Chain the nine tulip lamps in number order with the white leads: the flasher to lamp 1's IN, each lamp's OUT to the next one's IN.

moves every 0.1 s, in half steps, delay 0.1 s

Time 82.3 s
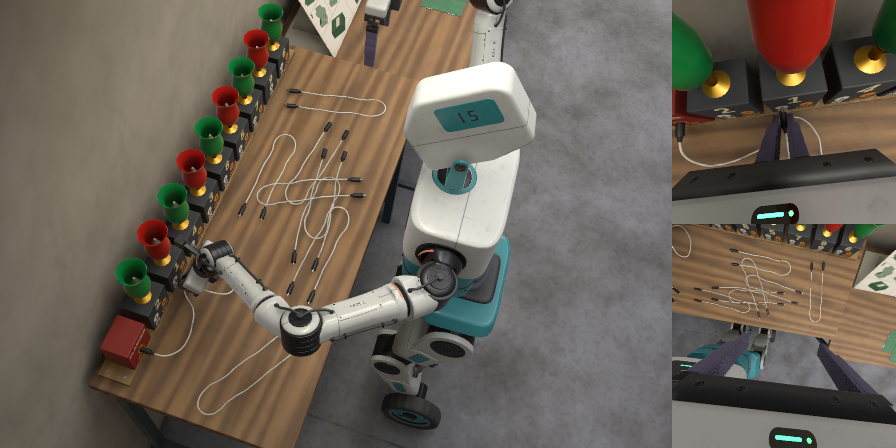C560 R533831571500600500530500595128e598799583 L410937460457589515533500594013e489858396

L479498508
L477498508
L475498509
L479498508
L481498507
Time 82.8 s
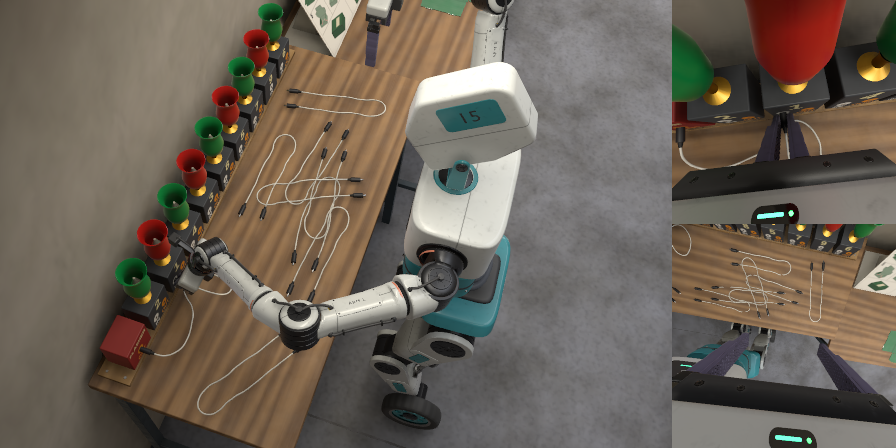C560 R533830571500600500530500596128e598799583 L408937460458590515533500594013e488859400

L490500503
L502500499
L504500499
hold
hold
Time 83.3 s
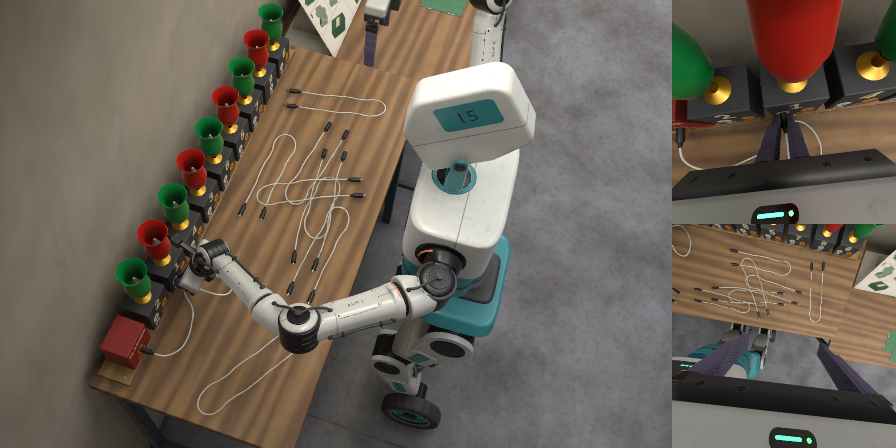C560 R533831571500600500530500595128e598799583 L408937460456589515533500594013e489859397

hold
L502500501500500500514
hold
hold
hold
hold
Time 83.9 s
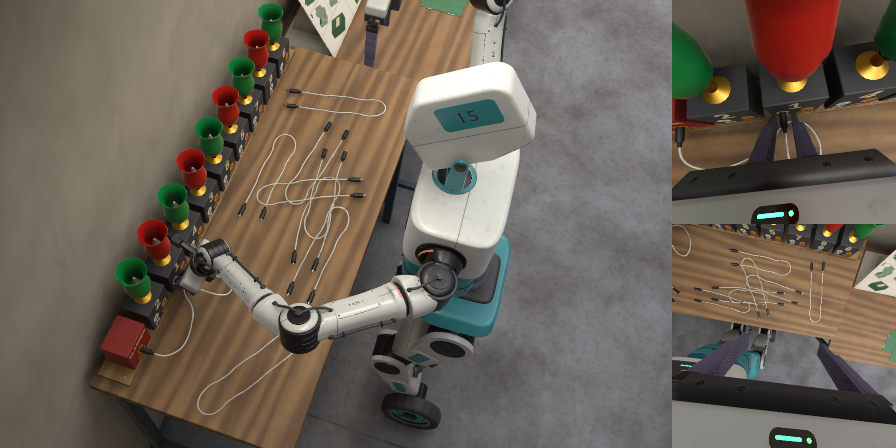C560 R533831571500600500530500595128e598799583 L409937461456588515533500594027e489859397

hold
L504496499e500490500
L517482493500504500500
L536468486500514500500
L558460476500536500500
L576456469500556500500
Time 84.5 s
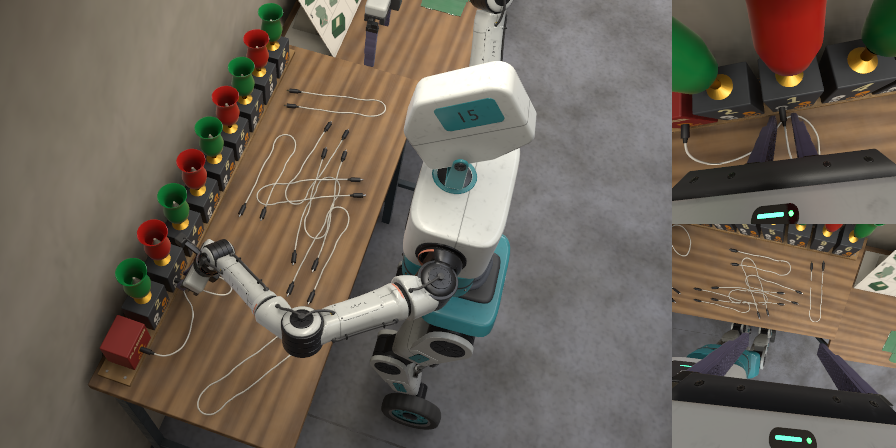C560 R533831571500600500530500595128e598799583 L413933459457588517538500593027e491856393

L587462464499566498500
L589472463499572498500
L586484464499574498500
L586490464499574498500e545512452
L584496465501574498500e539510462
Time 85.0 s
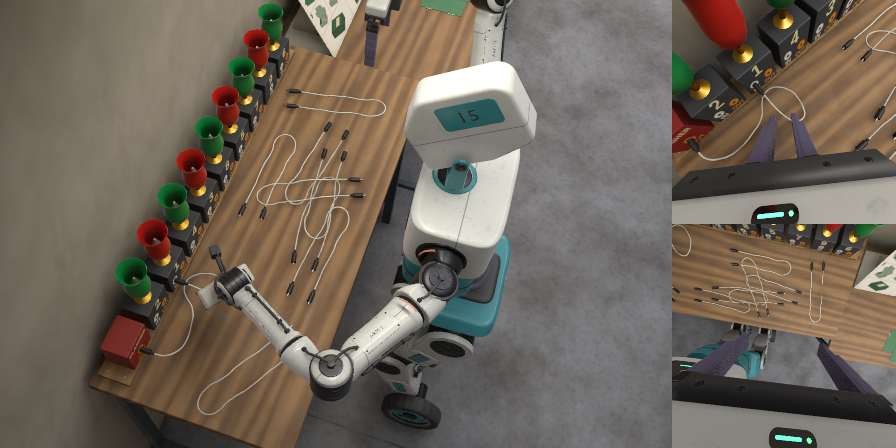C560 R533831571500600500530500595128e598799583 L436924449475589539584501554027e506857370

L582500467502576499500e530510473
L582506467500576500500e522508482
L580508466499574498500e512504491
L576514467499574498500
L572520468499574498500
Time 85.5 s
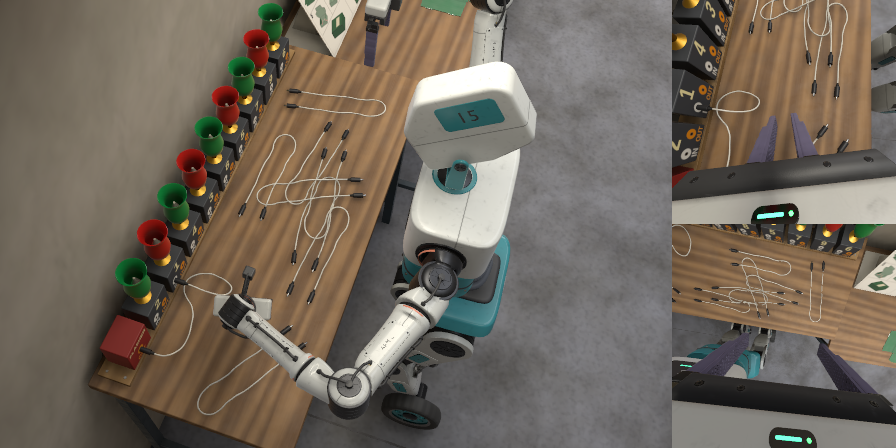C560 R533831571500600500530500595128e598799583 L461925439510588546598500478027e514860363

L569526471499572498500
L563532474500570500500
L546536479500556500500
L527534486499540498500
L513524494500520500500
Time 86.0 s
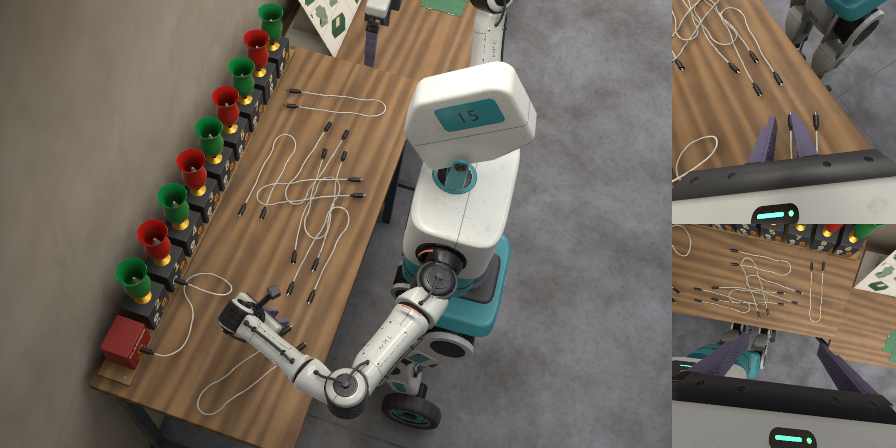C560 R533831571500600500530500595128e598799583 L476932432534588533570500428027e512862364

L504510499500506500500
L500502500
hold
hold
L500500500
hold
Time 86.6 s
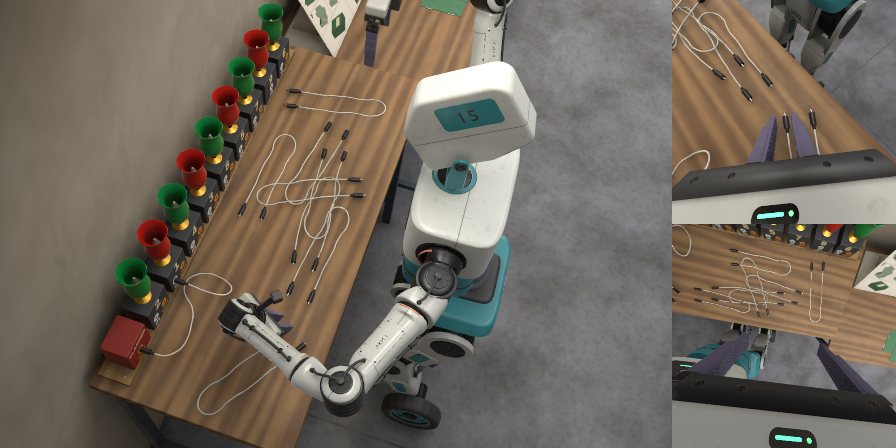C560 R533831571500600500530500595128e598799583 L478935431537588530563500422027e511863365

hold
L504528499e498502499
L506556498498500501500e497508503
L504556499e497510503
L502540499e497508503
L500524500
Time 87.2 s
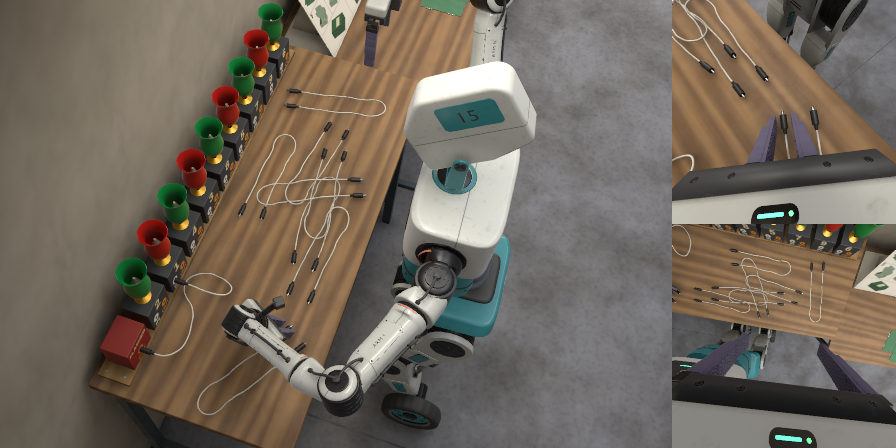C560 R533831571500600500530500595128e598799583 L479945431537588529563499422027e510864366

L500512500501500502473
hold
hold
hold
hold
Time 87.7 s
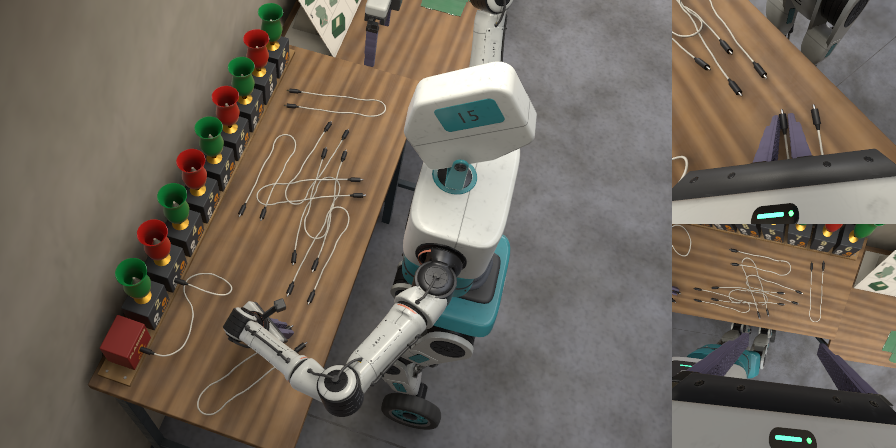C560 R533831571500600500530500595128e598799583 L479948431536589529563500422013e510865366

hold
L500496500
L498478501500498500500
L493454504500492500500
L483434513499472498500
L471424522499450498500
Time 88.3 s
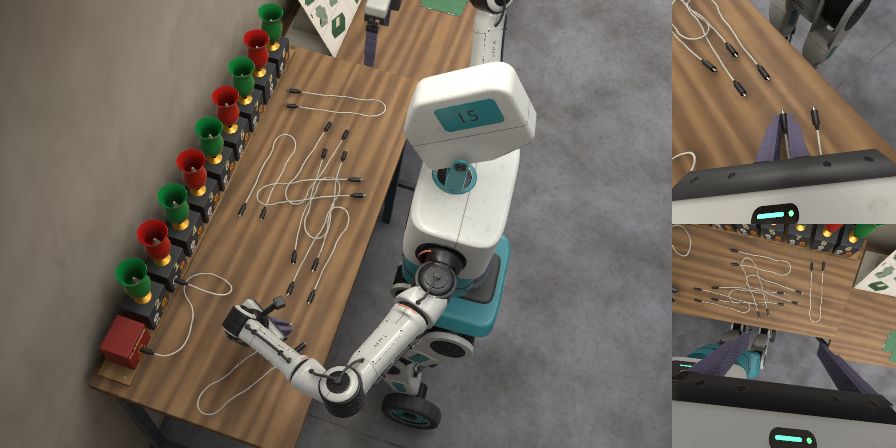C560 R533831571500600500530500595128e598799583 L477941432534589531567500426013e512863365

L458432530502438499500
L450450537502434499500
L444466538500434500500e507486496
L443478541500432500500
L441486543500432500500
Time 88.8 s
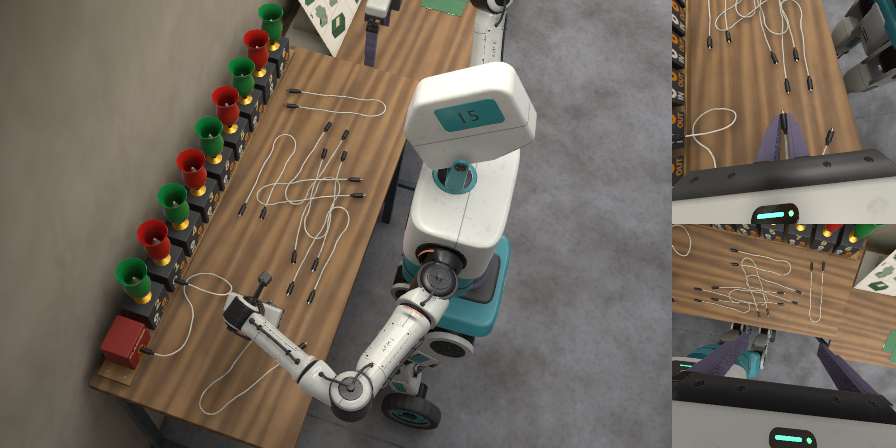C560 R533831571500600500530500595128e598799583 L464926441511589545597500477013e515860362

L439494542500432500500
L437500542500432500500
L437504544500432500500e470486527
L435508543501430502500e464482535
L431512544501430502500
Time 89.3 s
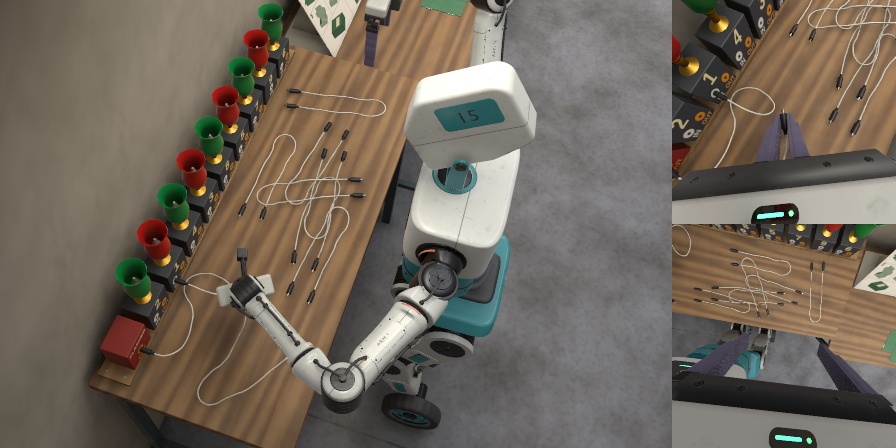C560 R533831571500600500530500595128e598799583 L449925452484589543594500535013e509858367

L427518545502430499500
L425524543502432499500
L425530543500434500500
L426534539500440500500e445498596
L436530530501458502500
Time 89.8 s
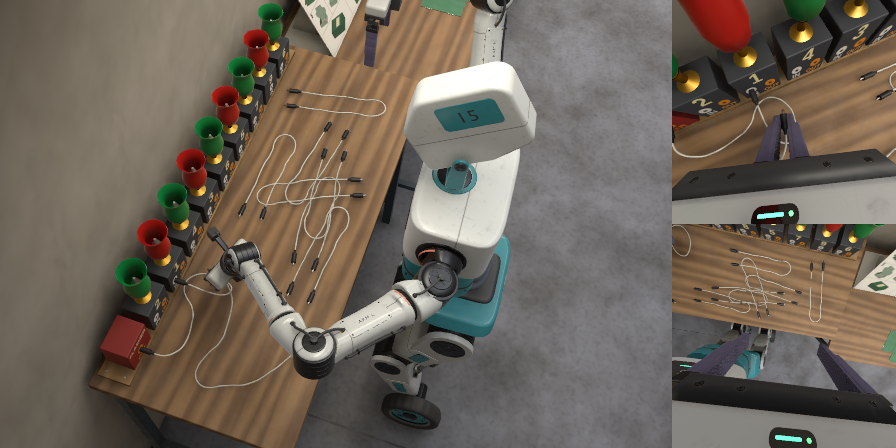C560 R533831571500600500530500595128e598799583 L429931465461589525553499585013e495856386

L453524519501476502500
L475516509500488500500
L490506503
hold
hold
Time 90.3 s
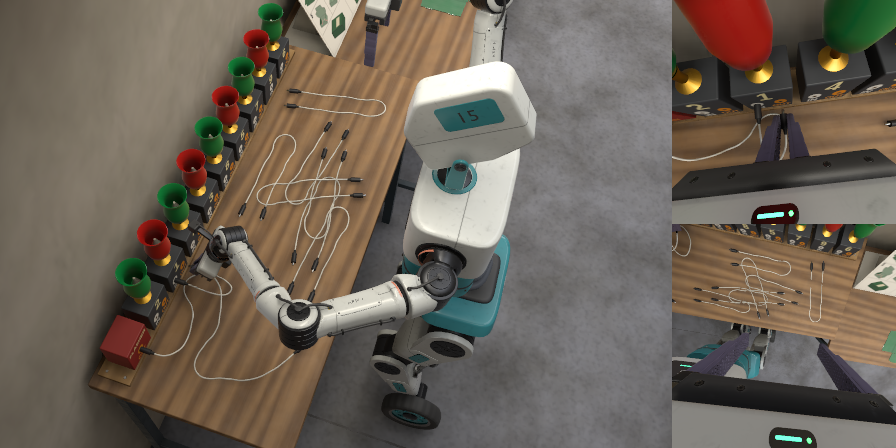C560 R533831571500600500530500595128e598799583 L418936470456588516533500594013e488857399

hold
L488504501
L478506502
L479504506
L483500505
L483498507
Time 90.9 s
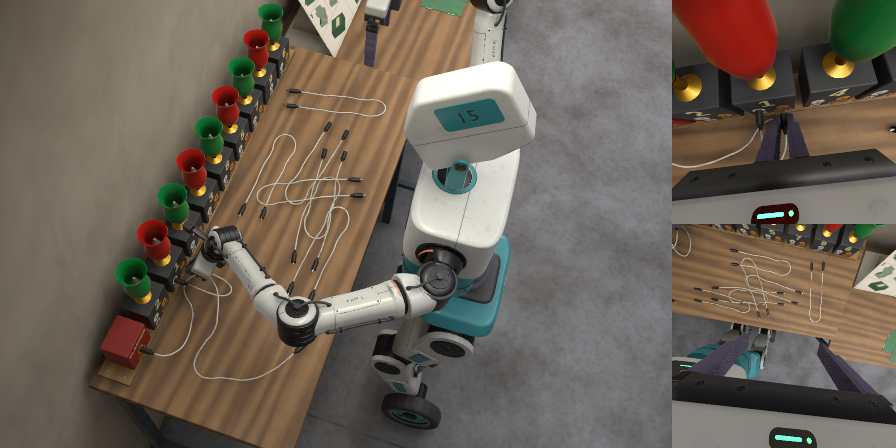C560 R533831571500600500530500595128e598799583 L414937471456589516533500594013e487858402

L481498505
L477498506
L475498507
L481498505
L482498503
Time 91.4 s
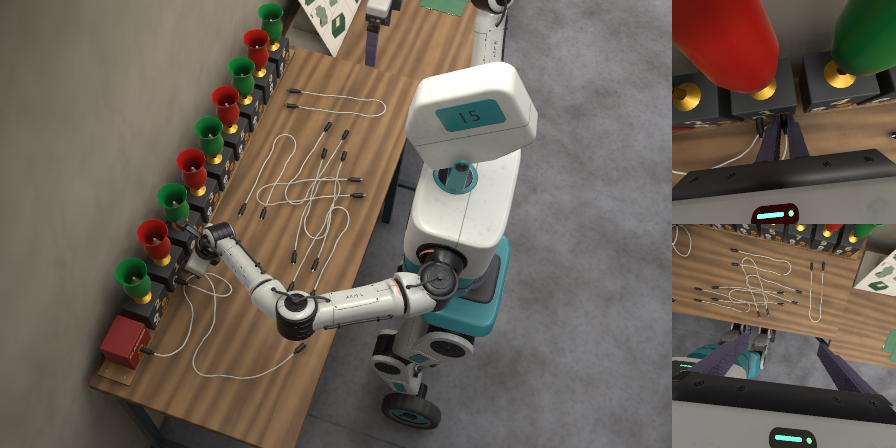C560 R533830571500600500530500596128e598799583 L412937471458590515533500594013e486859405

L492498500
L503500497
L505500496
hold
hold
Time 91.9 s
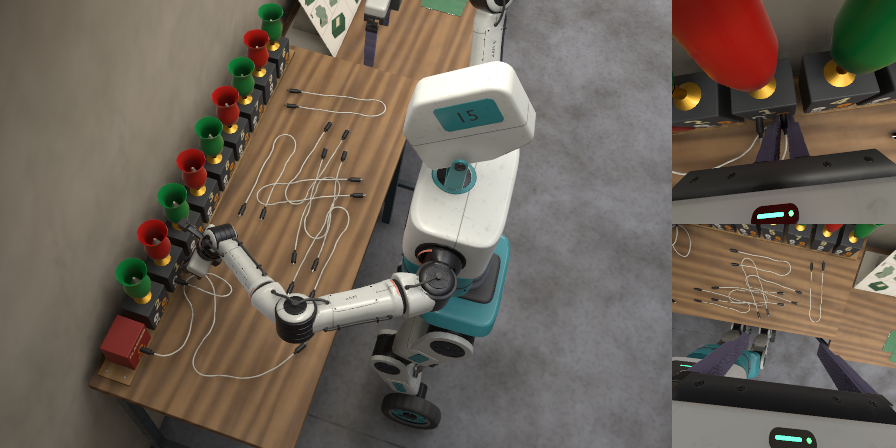C560 R533831571500600500530500595128e598799583 L412937471456588516533500594013e487859403

L503498497499500498514
hold
hold
hold
hold
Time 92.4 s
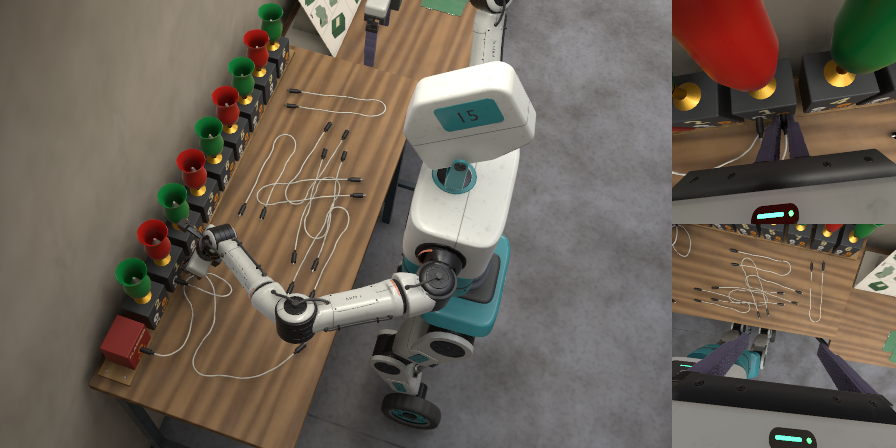C560 R533831571500600500530500595128e598799583 L412937471456589516533499594016e487859403

hold
L509492495498502501500
L526476489498508501500
L548462477500522500500e523472442
L569458463500540500500
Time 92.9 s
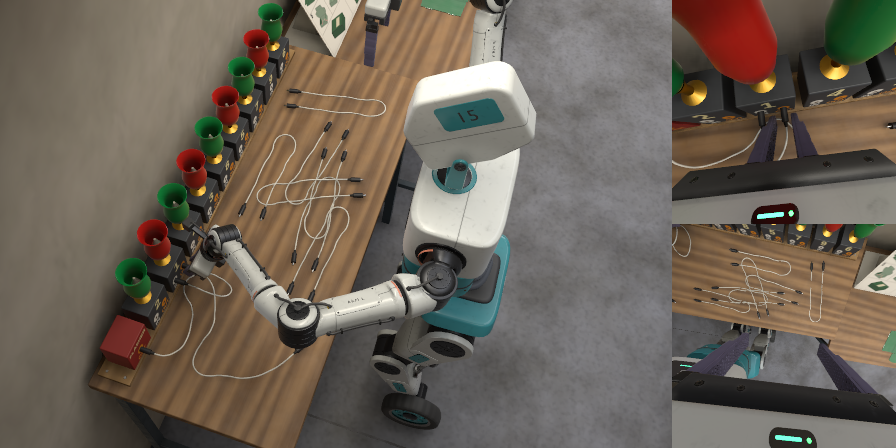C560 R533831571500600500530500595128e598799583 L416933469457589517538500592027e488858400

L582462451500554500500
L587470445499560498500
L588478443499564498500
L589484440499568498500
L591490438499570498500
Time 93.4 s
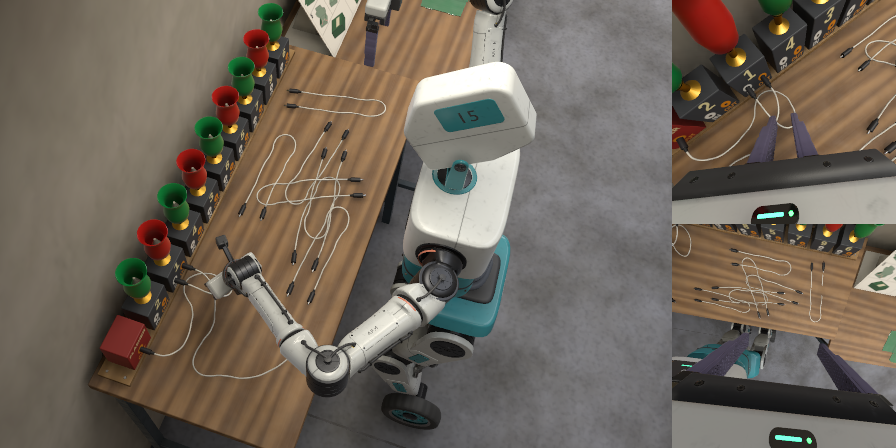C560 R533831571500600500530500595128e598799583 L439924455471588537580501560027e503856374

L592496435501572498500
L592502433501574498500e560508455
L594506433499576498500
L592510435500576500500
L592518435499576498500
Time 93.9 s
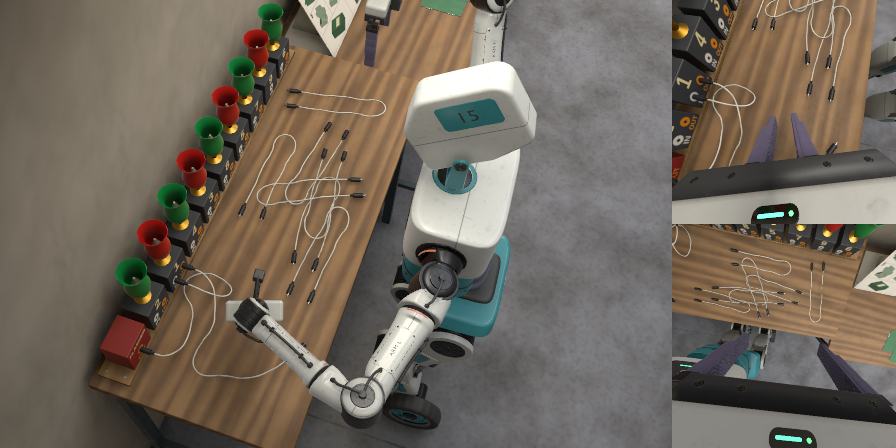C560 R533831571500600500530500595128e598799583 L464924437502588547600501495027e520860359

L588524436499578498500
L583530438499578498500
L567536449499568498500
L546538465499550498500
L526532481499530498500
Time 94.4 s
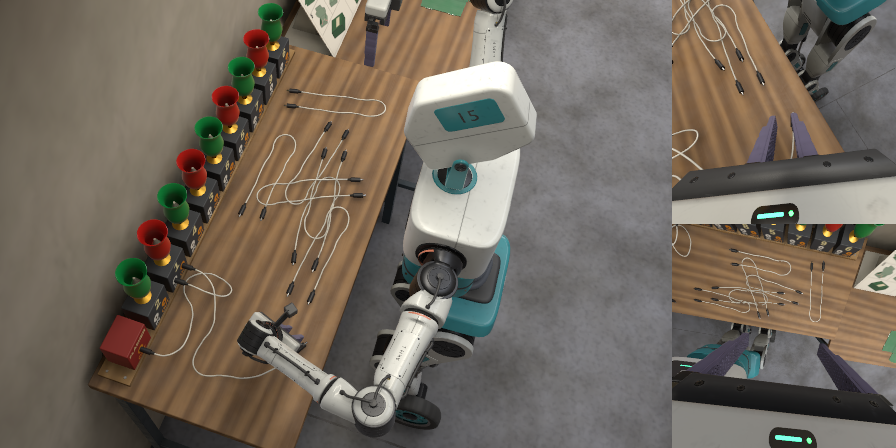C560 R533831571500600500530500595128e598799583 L486933420532588534572501430027e526863355

L509518494
L502506499498502501500
hold
L500500500500500500500
hold
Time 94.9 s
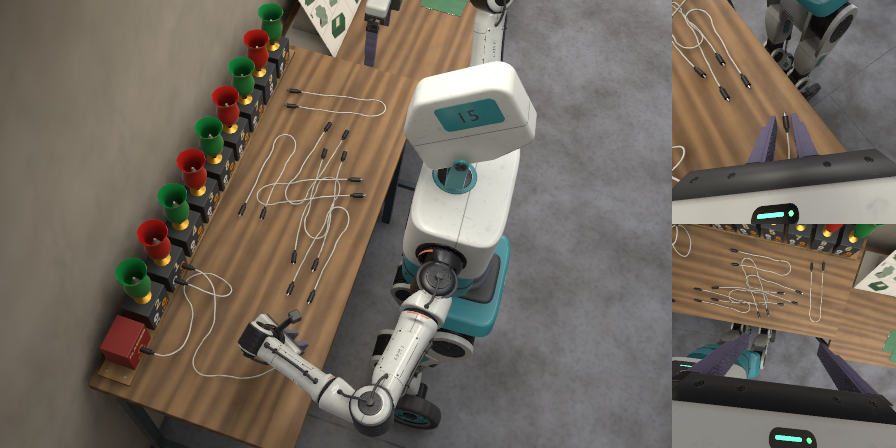C560 R533831571500600500530500595128e598799583 L488935419534588532568500427027e525863355

hold
L502528501
L504556501
L504556499
L502540499
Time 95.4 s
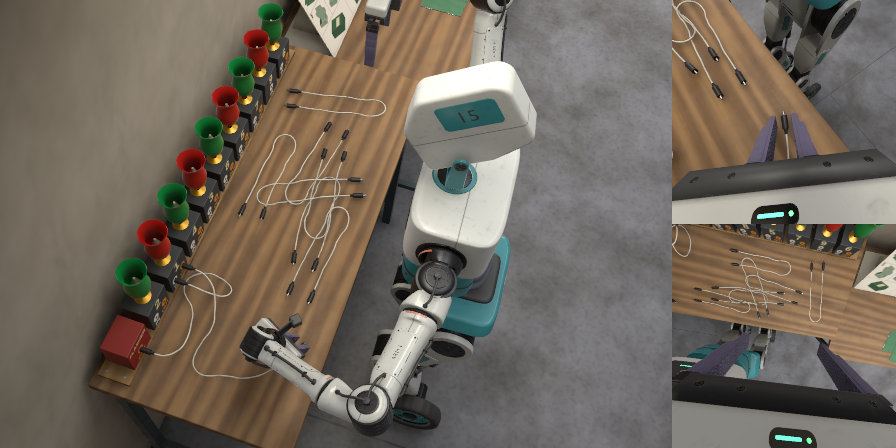C560 R533831571500600500530500595128e598799583 L488944419535588532568500427027e524864356

L500524500
L500512500500500500473
L500504500
hold
hold
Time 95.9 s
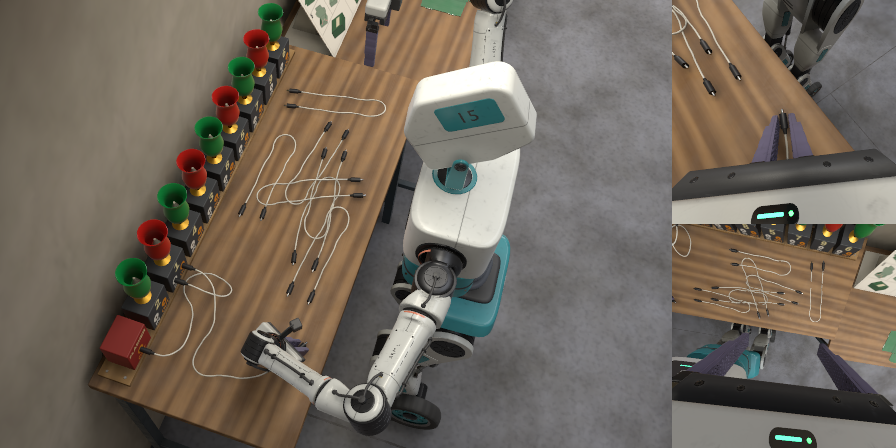C560 R533831571500600500530500595128e598799583 L488948419535588532568500427012e523865357

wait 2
L500496500
L498478501500498500500
L492454500500492500500
L474434503500474500500
L456424506500454500500
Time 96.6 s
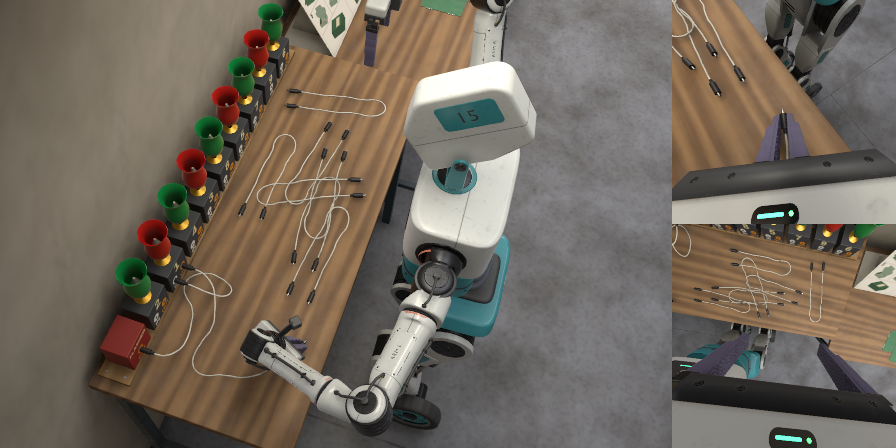C560 R533831571500600500530500595128e598799583 L488943419534588533570500429012e525864356

L438432507500442500500
L424448509500436500500
L416464511502432499500
L412476512500430500500
L410486512500432500500
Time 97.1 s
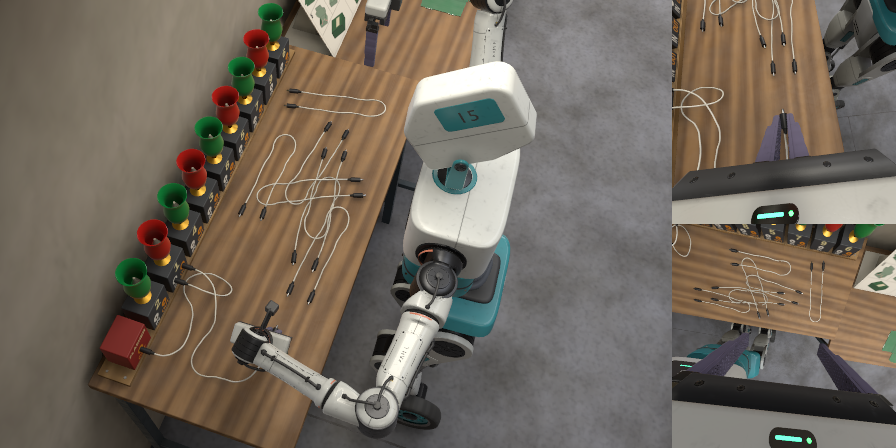C560 R533831571500600500530500595128e598799583 L467926422508588547599500483012e527863355

Re500500500 L408494511501432502500e482490509
L406502511501432502500e477488513
L404504512501432502500e468490519
L404512514500430500500
L402516514498432501500
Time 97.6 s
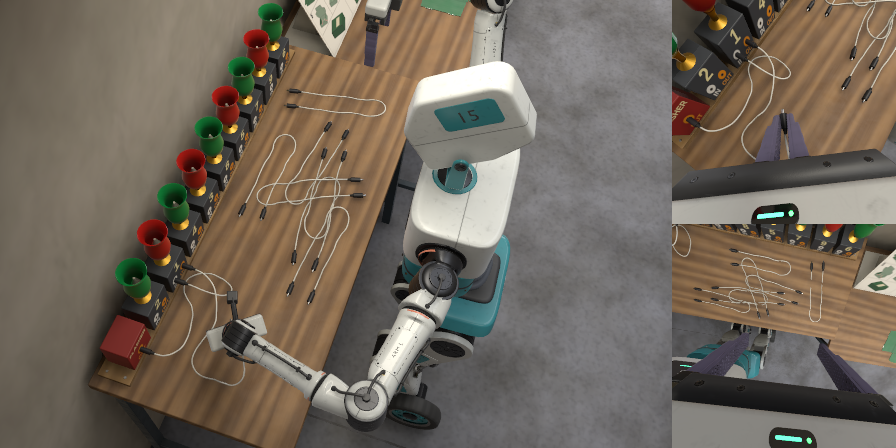C560 R533831571500600500530500595128e598799583 L444925425481588543591500541012e521861358

L402522514498434501500
L403526516501436502500
L407530517501440502500e436492561
L414534517498448501500
L428530516498464501500
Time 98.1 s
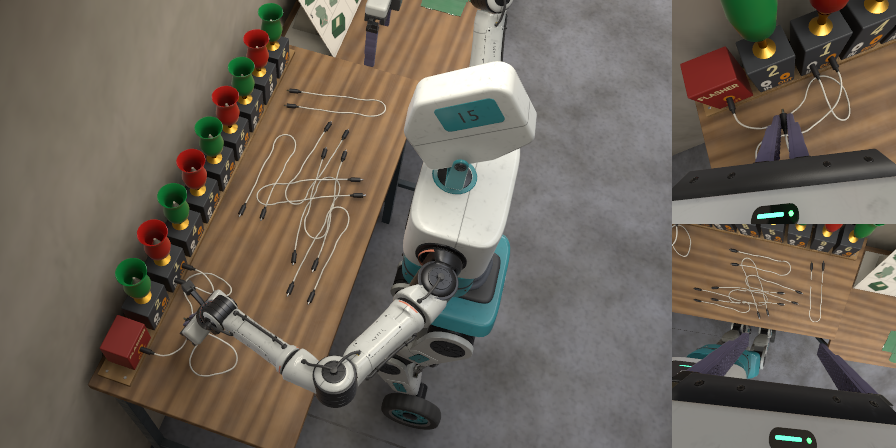C560 R533831571500600500530500595128e598799583 L417931429460588524550499586012e505859371

L450528514498478501500
L475516507
L492506502
L498502501
hold
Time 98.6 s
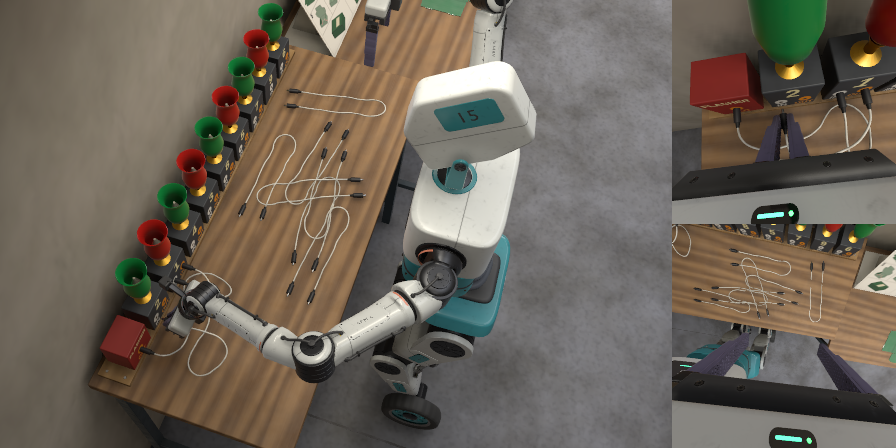C560 R533831571500600500530500595128e598799583 L405936432455588515533500594012e496860382

hold
hold
L492502502
L484504502
L483504505
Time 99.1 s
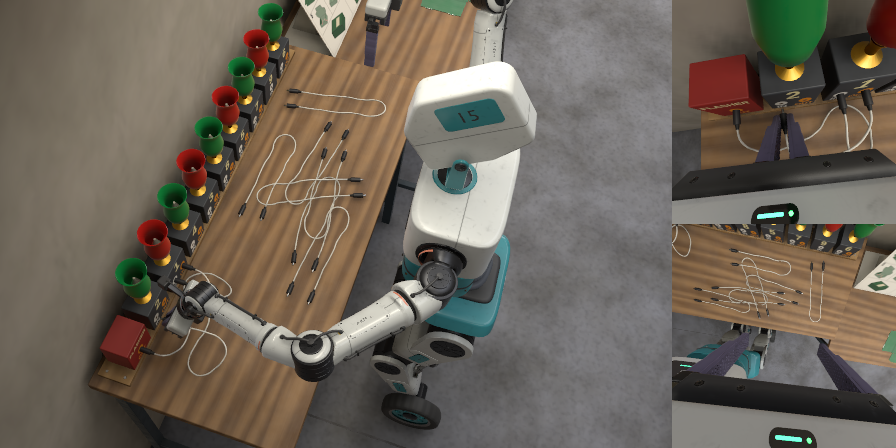C560 R533831571500600500530500595128e598799583 L403936433456588515533500594012e496860383

L483500507
L483500505500498500500
L481498507
L477498508
L474498509
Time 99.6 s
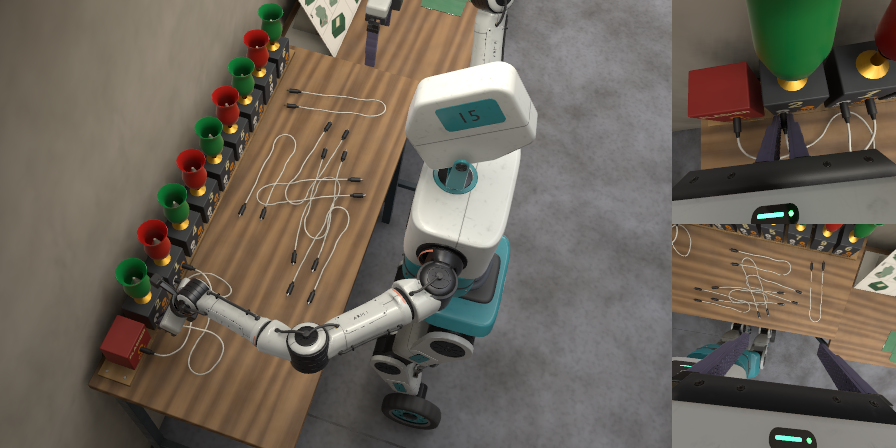C560 R533831571500600500530500596128e598799583 L400937434457589515533500594012e493861388

hold
hold
L494498502
L504498499
L506498498
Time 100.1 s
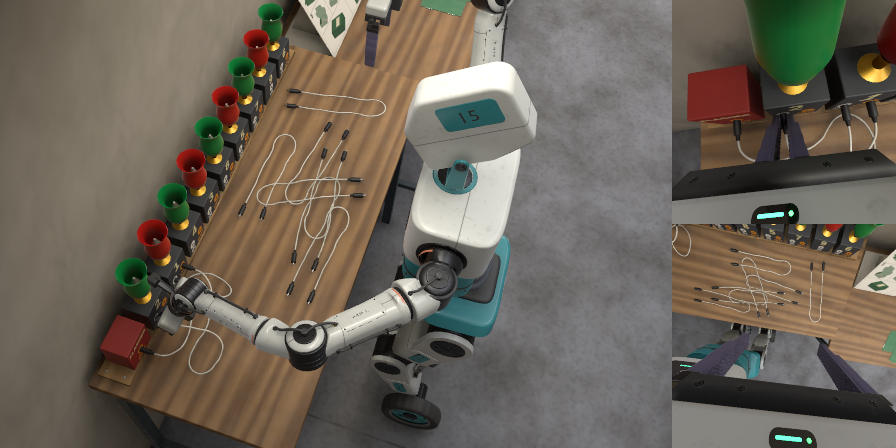C560 R533831571500600500530500595128e598799583 L399937434456589515533500595012e493862388

L506498498
hold
hold
L506498498499500498514
hold
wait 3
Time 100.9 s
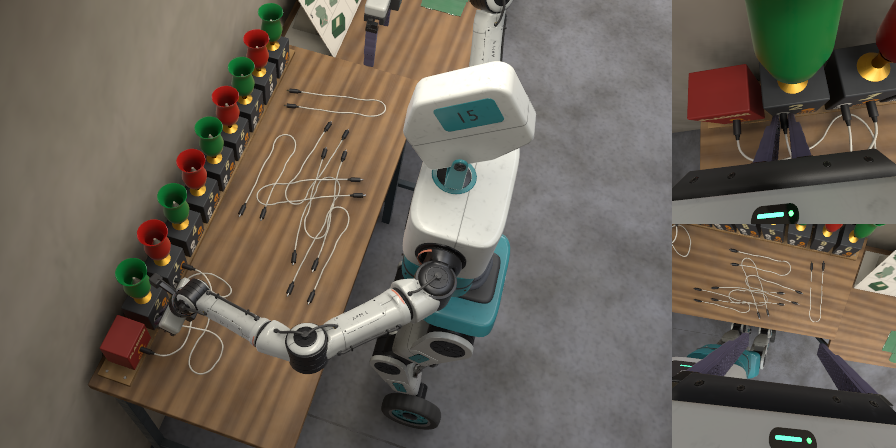C560 R533831571500600500530500595128e598799583 L399937434456589515533500595025e493862388

hold
L508492498e506488492
L521476492e515480477
L538458486502500499500e530478457
L557444480e540474443
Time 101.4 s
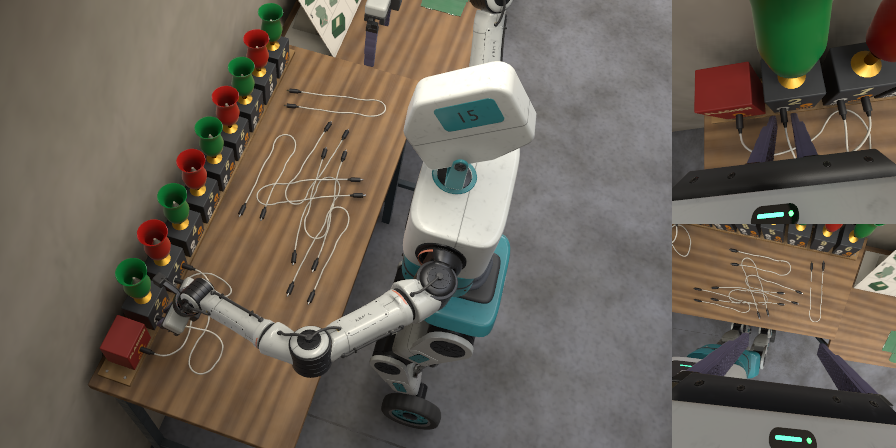C560 R533831571500600500530500595128e598799583 L403933433456588515533500595026e495859385

L570438477499502498500
L576438473499506496500
L579444472497508490500
L583448471494512487500
L587454470493516483500
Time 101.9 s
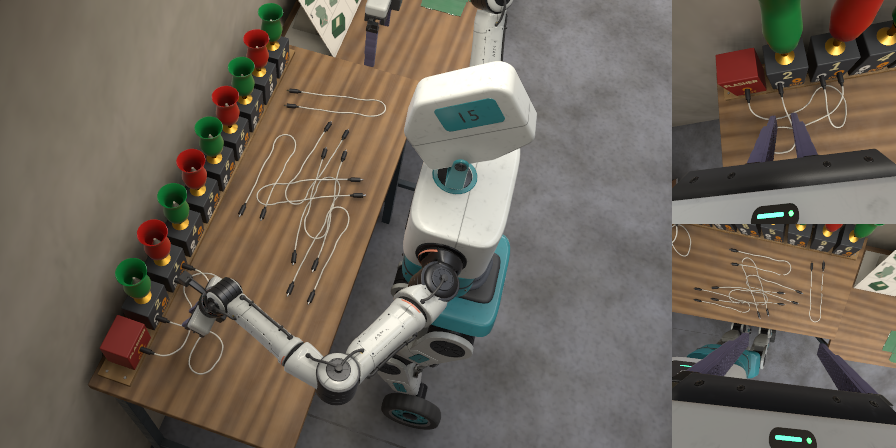C560 R533831571500600500530500595128e598799583 L425915425461591516538500592026e510854367

L591458469493520481500
L579468472491520482500
L555482481492516486500
L530492490495510489500
L512498497
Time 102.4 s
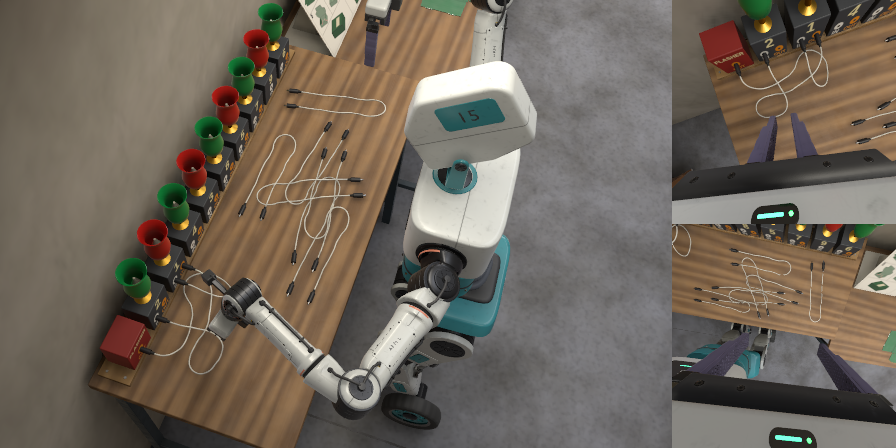C560 R533831571500600500530500595128e598799583 L443908418475596515552500586026e517854361

L502500499
hold
L500500500
hold
R502500499498502501500
R502500499497506503500
R504498501495512505500
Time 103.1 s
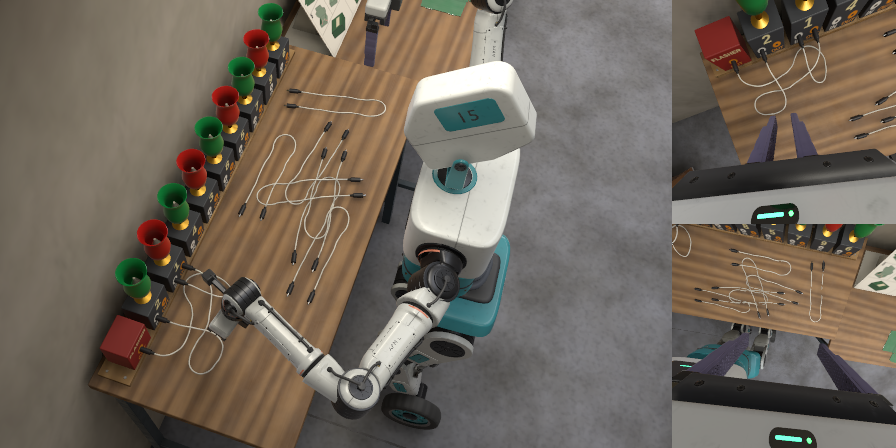C560 R533831571500600499530501595128e598799583 L443908418476596515552500586026e517854361

R506496500491516506500
R508498500488520508500e524508506
R508496498484524509500e531508506 Le502492499
R510494497482528509500e536512511
R511494495478532510500e539516514
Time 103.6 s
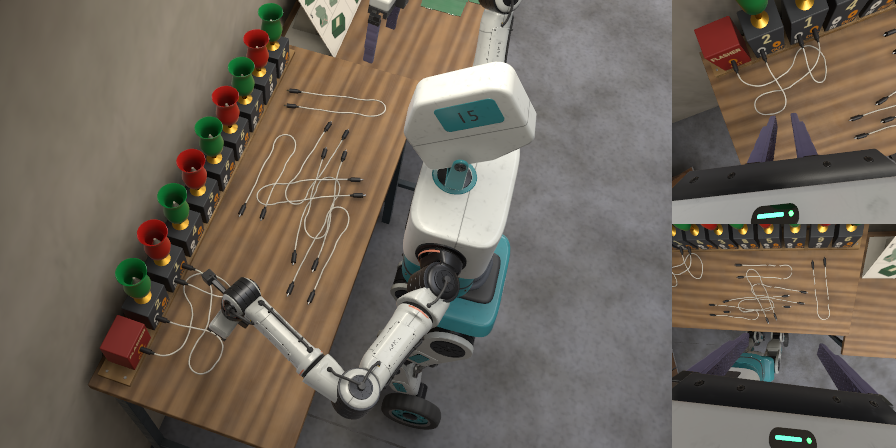C560 R535830571492599490546512588128e604801585 L443908418477596515552500586026e517853361

R511492493472536512500e544522515
R511488493468538511500e546524516
R512486491463540508500e547528518
R511484487458542507500e547534520
R510480485452542505500e548540522
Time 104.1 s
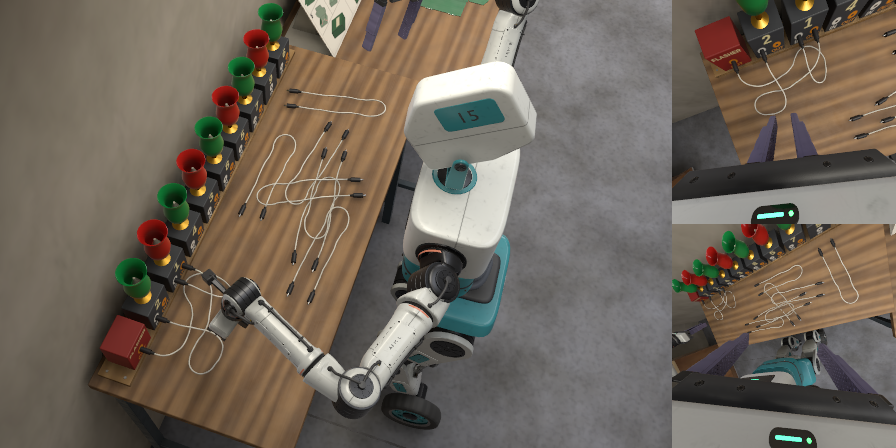C560 R538827568473590466572542555128e619809591 L443907418476596515552500586026e517853361

R510474483447542502500e546546523
R511470480442540499500e544552523
R513464478434536495500e540556524
R512456476429532490500
R512452476425528483500
